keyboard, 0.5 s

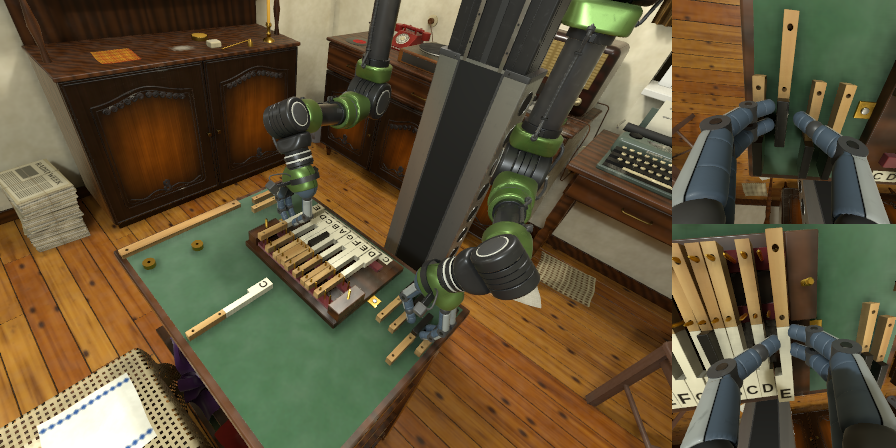R -43 559 642, -12 99 0, -71 -9 70, 6, tips 0 -12 144, 12 12 146, -12 12 146. L 233 585 386, -4 100 -4, -71 0 71, 20, tips 0 19 145, 12 -18 147, -12 -18 146. Base. Camera 1397, 7 66 75, 99 -11 0

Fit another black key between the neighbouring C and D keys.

R> d1 f1 z5 thumb 0 -28 13 index 0 26 12 middle 0 27 13 L> f2 x13 thumb 0 -6 0 index 0 8 0 middle 0 7 0
